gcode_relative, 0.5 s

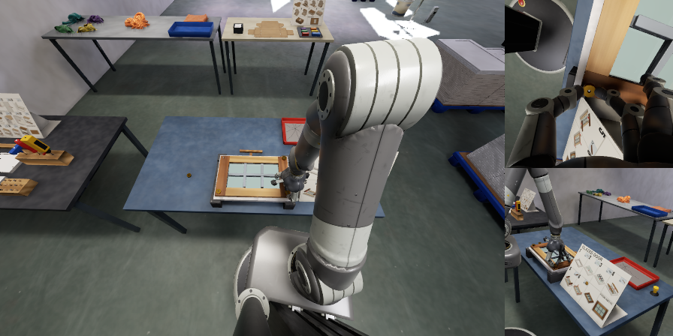R 389 65 920, 0 0 -100, 92 39 0, 18, tips 0 -21 175, 30 98 175, 0 20 178, -30 102 174. Base. Head 11 57. Camera 9 170 1680, 53 11 -84, 19 -98 0

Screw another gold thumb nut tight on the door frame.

G91 G1 X0.3 Y0.4 Z-0.1 A0.1 B0.0 C17.7 S27.5
M100 (thumb) 0.0 -12.8 3.9
M100 (index) 0.0 2.0 -0.5
M100 (middle) 0.0 18.7 5.7
M100 (ring) 0.0 2.2 -1.2
